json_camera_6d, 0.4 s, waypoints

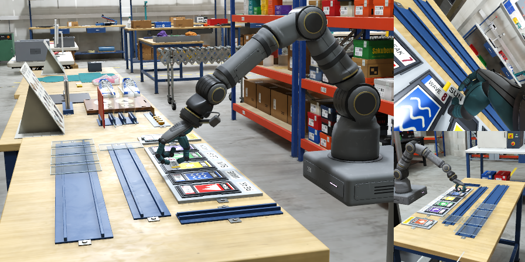R -62 87 1534, 1 97 25, -98 6 -21, 10, tips 14 22 90, 15 52 92, 5 36 61. Base. Camera 423, -2 -98 -20
{"arm": {"position": [-0.062, 0.087, 1.534], "rotation": [0.220, 0.240, -0.946, -0.975, 0.064, -0.211], "gripper": 0.010, "thumb": [0.014, 0.022, 0.090], "index": [0.015, 0.052, 0.092], "middle": [0.005, 0.036, 0.061]}, "base": [0.000, 0.000, 0.000]}

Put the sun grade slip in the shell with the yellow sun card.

{"arm": {"position": [-0.071, 0.086, 1.603], "rotation": [0.220, 0.252, -0.942, -0.975, 0.067, -0.210], "gripper": 0.008, "thumb": [0.014, 0.023, 0.090], "index": [0.015, 0.050, 0.091], "middle": [0.005, 0.036, 0.061]}, "base": [0.000, 0.000, 0.000]}
